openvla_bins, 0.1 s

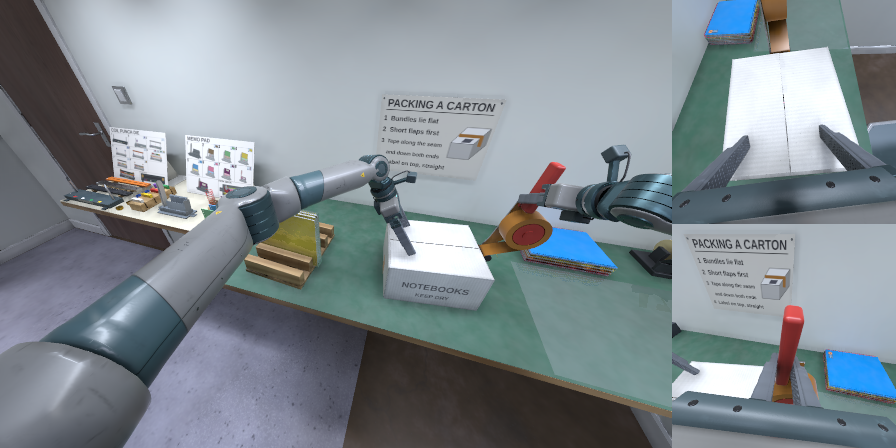R 511 -64 619, 9 -11 99, 98 19 -7, 22. L 229 39 748, 51 73 46, -12 59 -79, 127. Base. Camera 636, 0 -80 -59

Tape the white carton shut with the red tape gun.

125 125 126 126 132 124 0 128 128 128 128 128 128 255 128 128 128
